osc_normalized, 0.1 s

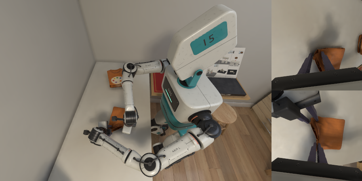R 411 41 854, 6 -25 -97, -40 -89 20, 6. L 535 22 809, -18 -44 -88, -6 -89 45, 40. Base. Camera 434 403 1675, -13 -63 -77, -98 19 1

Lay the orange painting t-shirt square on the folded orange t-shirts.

[0.000, 0.000, 0.000, 0.000, 0.000, 0.000, 0.89, -0.001, -0.008, -0.005, -0.002, 0.005, 0.000, 0.46, 0.000, 0.000, 0.000]
